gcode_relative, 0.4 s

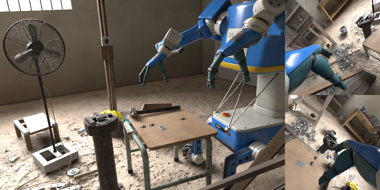R 504 -73 570, 0 -1 -100, 100 0 0, 96, tips 15 -12 123, 21 106 124, 4 106 125. L 423 367 654, 0 -1 -100, -100 0 0, 96, tips 15 12 123, 21 -106 124, 4 -106 125. Base. Camera 806 888 806, -23 -93 -28, -96 26 -7

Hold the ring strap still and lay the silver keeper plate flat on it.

T2 G91 G1 X-0.1 Y-0.5 Z0.3
M100 (base) 21.3 32.7 1.0
